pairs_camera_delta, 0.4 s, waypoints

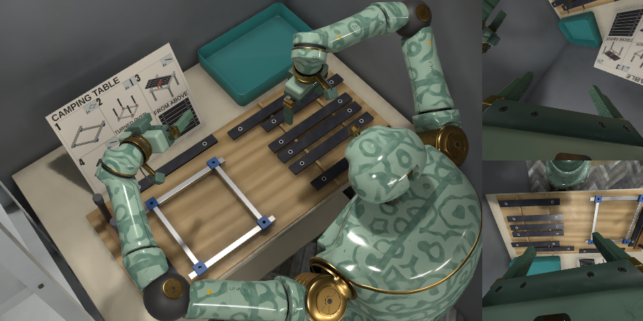R 157 -140 1430, 3 50 86, -66 66 -36, 110. L -173 -101 1340, 40 -57 71, -86 2 50, 110. Base. Camera 1557, -3 -50 -86

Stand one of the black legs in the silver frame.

R: position x=-1 y=+0 z=+0 rotation rx=+0.0 ry=+0.1 rz=+0.0 | L: position x=-1 y=+1 z=+0 | base forward=+18 left=+74 turn_left=-9.7
